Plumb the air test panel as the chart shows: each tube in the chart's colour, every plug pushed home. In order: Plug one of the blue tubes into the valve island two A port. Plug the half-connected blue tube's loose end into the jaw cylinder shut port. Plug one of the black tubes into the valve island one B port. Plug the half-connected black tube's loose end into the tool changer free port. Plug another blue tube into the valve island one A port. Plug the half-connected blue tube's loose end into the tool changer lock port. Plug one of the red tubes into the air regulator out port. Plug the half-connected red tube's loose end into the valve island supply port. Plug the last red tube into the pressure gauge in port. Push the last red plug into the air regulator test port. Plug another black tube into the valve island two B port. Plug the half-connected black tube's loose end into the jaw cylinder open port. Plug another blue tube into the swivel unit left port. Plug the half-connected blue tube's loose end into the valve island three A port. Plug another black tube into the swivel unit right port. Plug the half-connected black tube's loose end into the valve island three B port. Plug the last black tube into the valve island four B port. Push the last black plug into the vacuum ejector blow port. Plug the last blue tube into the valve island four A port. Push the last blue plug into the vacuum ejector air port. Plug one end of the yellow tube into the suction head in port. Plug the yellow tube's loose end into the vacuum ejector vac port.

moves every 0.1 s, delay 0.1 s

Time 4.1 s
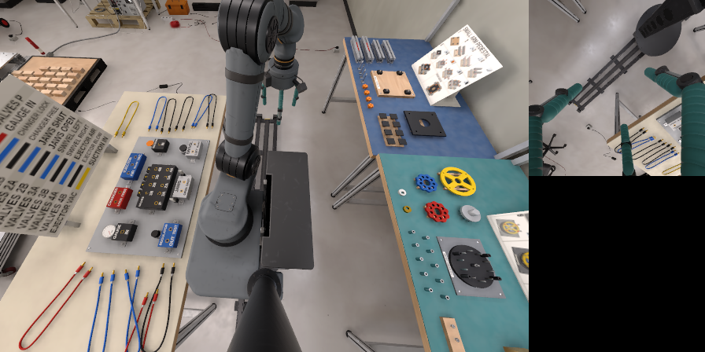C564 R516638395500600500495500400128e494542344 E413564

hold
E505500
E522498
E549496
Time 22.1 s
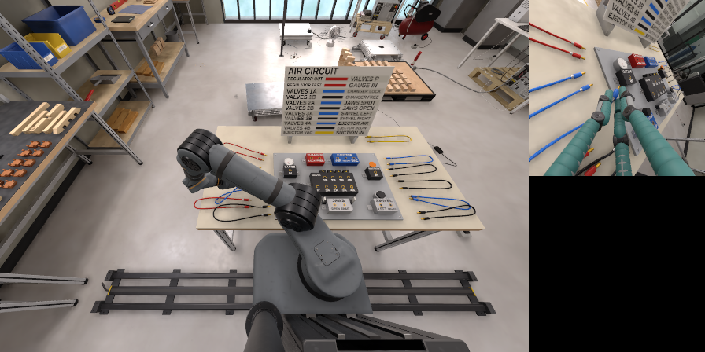C557 R491675370571551548543414528015e461586325 E500557

R501470500
R500478500
R499486500
R500494500
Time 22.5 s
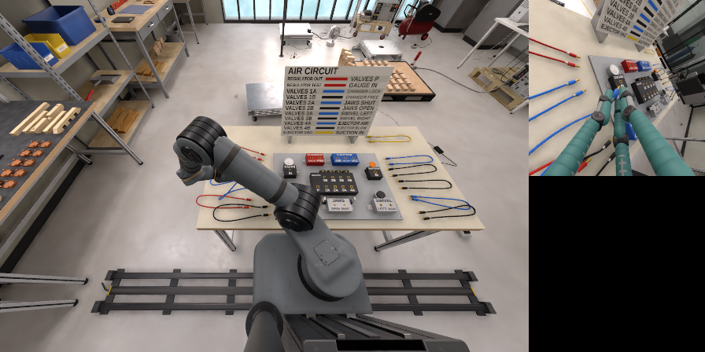C557 R491663370572551547543414527015e465575323 E500557

hold
hold
R500500500
hold
hold
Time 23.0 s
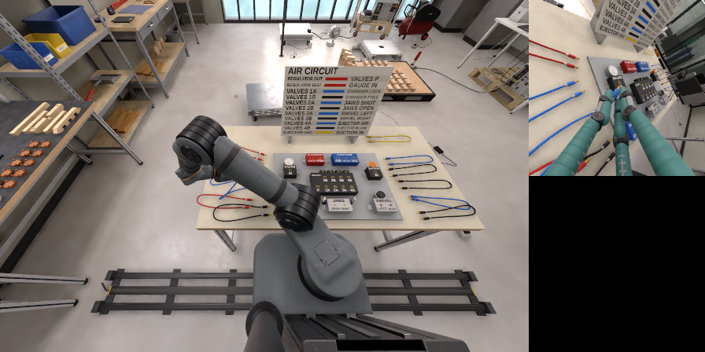C557 R491662370572550547543414527015e466574323 E500557

hold
B500498500
B500496500
B500495500
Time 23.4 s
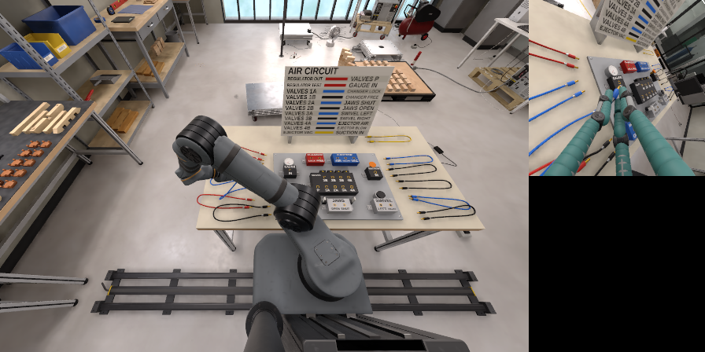C557 R491662370572550547542414527015e466574323 E500557

B500494500
B500492500
B500491500
B500491500
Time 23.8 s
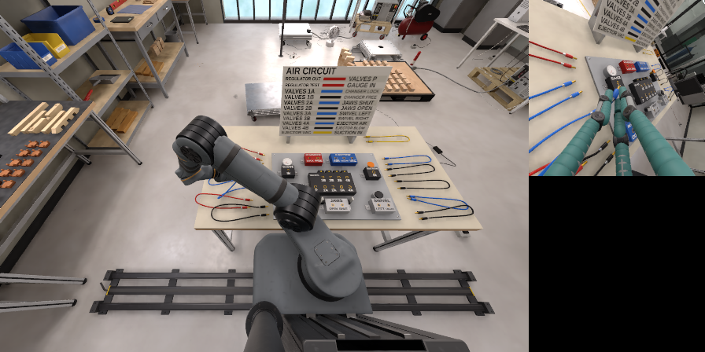C557 R491662370572550547542414527015e466574323 E500557

B500491500
B500490500
B500490500
B500490500
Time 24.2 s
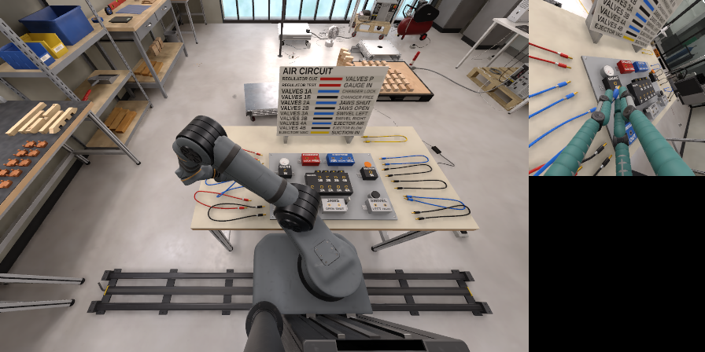C557 R491662370572550547542414527015e466574323 E500557

B500490500
B500491500
B500492500
B500493500
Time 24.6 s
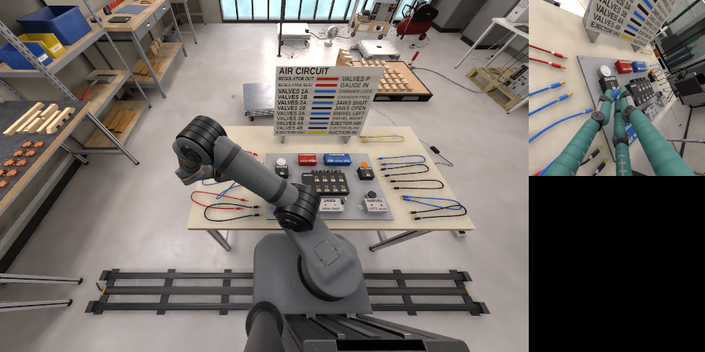C557 R491662370572550547543414527015e466574323 E500557

B500494500
B500496500
B500497500
hold
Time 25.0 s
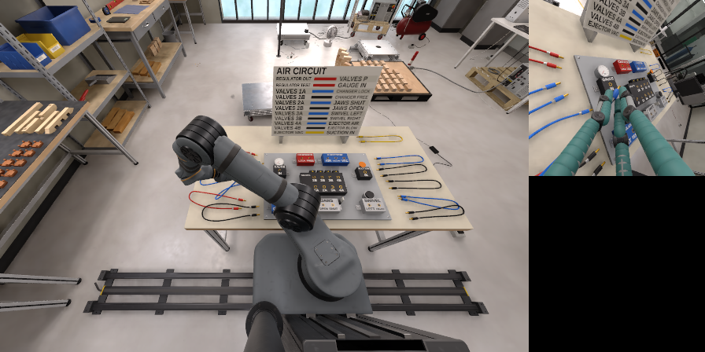C557 R491662370572551547543414527015e466574323 E500557

hold
B500498500
B500496500
B500495500
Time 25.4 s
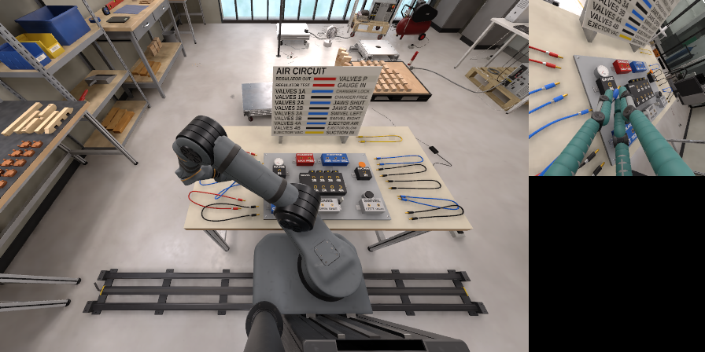C557 R491662370572550547542414527015e466574323 E500557

B500494500
B500492500
B500491500
B500491500
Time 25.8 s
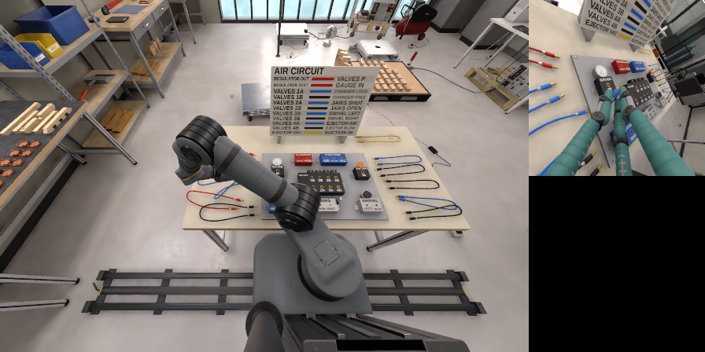C557 R491662370572550547542414527015e466574323 E500557

B500490500
B500490500
B500490500
B500490500
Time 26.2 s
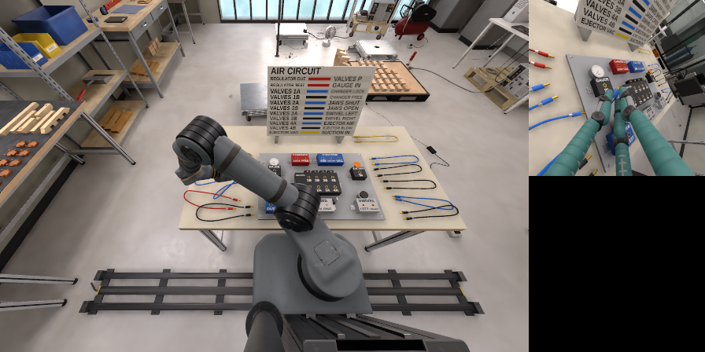C557 R491662370572550547543414527015e466574323 E500557

B500490501
B500491501
B499493500
B499494500
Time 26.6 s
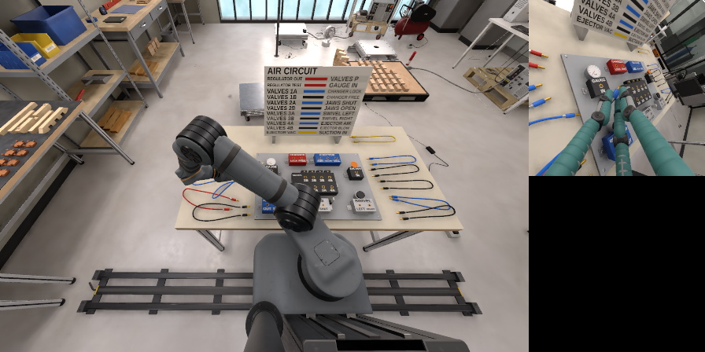C557 R491662370572550547543414527015e466574323 E500557

B501495500
B501496500
hold
hold
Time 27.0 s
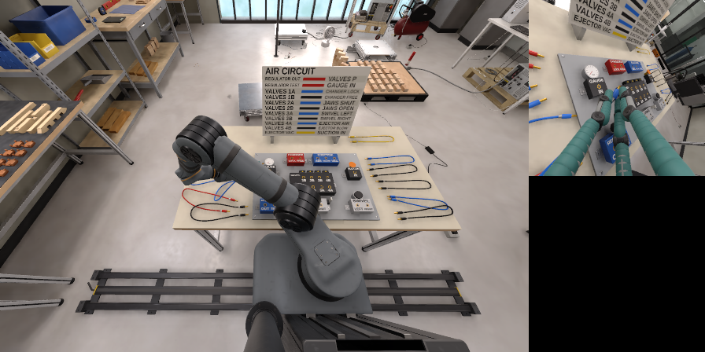C557 R491662370572551547543414527015e466574323 E500557

B500499500
B500497500
B500495500
B500494500
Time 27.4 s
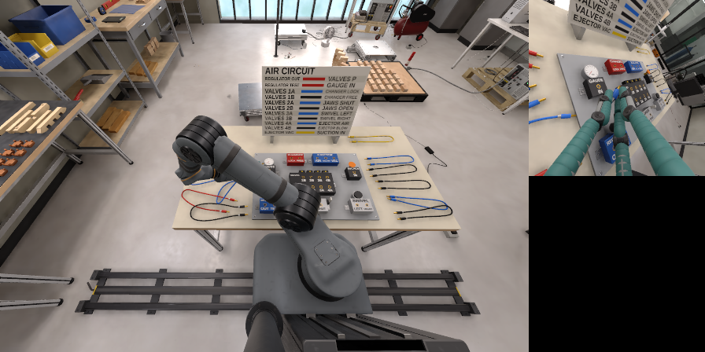C557 R491662370572550547542414527015e466574323 E500557

B500493500
B500492500
B500491500
B500490500
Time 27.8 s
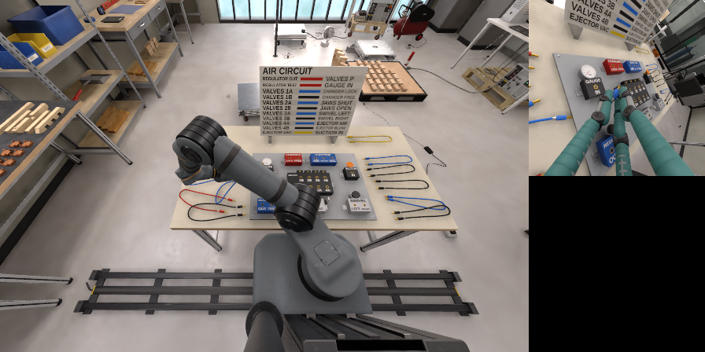C557 R491662370572550547543414527015e466574323 E500557

B500490500
B499490500
B499490500
B501490500
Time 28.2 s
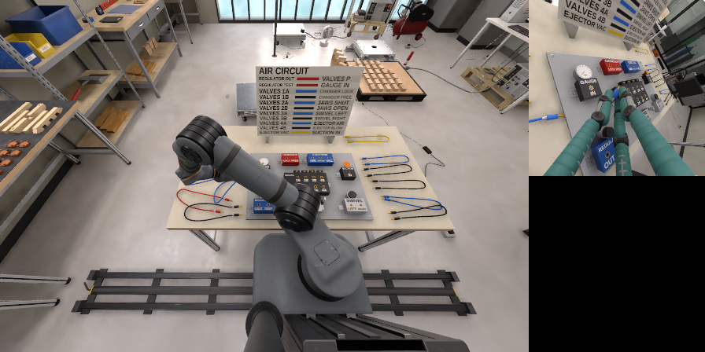C557 R491662370572550547543414527015e466574323 E500557

B501491500
B499492500
B499493500
B500494500
